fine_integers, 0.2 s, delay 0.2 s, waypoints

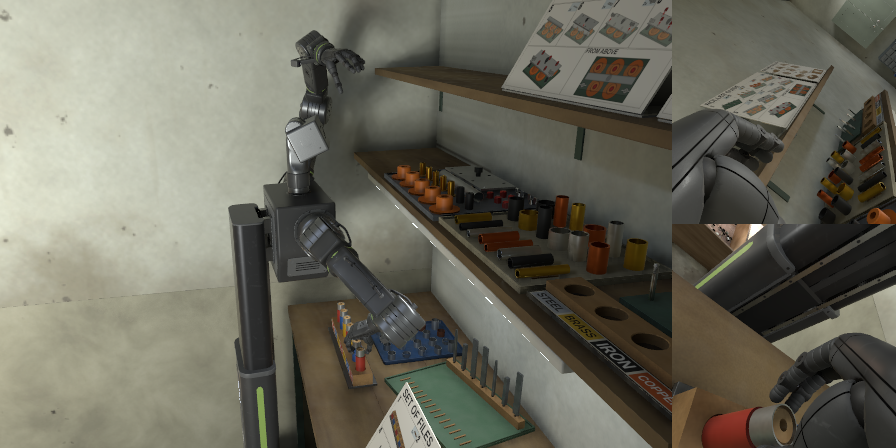R 193 -129 911, 9 25 -96, -88 46 4, 30, tips 10 17 104, 19 59 105, 4 60 105, -8 36 48, -18 34 44. L 180 -84 1701, 30 -53 -80, -18 79 -59, 81, tips 13 10 103, 18 -89 104, 3 -90 105, -11 -90 102, -24 -88 86. Base. Camera -227 -1563 1816, 23 92 -32, 97 -25 -2
19281,-12905,91075,-15067,25064,2472,3048,1043,1668,10382,1912,5940,10496,413,6012,10482,-814,3558,4811,-1813,3410,4387,17989,-8388,170142,-3948,27489,-8719,8060,1262,1034,10330,1774,-8903,10426,335,-8952,10525,-1054,-9010,10210,-2366,-8787,8575,0,0,0

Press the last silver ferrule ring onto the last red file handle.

19435,-12934,92269,-15345,25512,1840,3367,1198,1586,10382,2009,6146,10494,460,6281,10481,-817,3378,5234,-1826,3331,4830,18046,-8422,170115,-3958,27524,-8636,8060,1262,1034,10330,1774,-8902,10426,335,-8952,10525,-1054,-9011,10210,-2366,-8786,8575,-34,-4,0
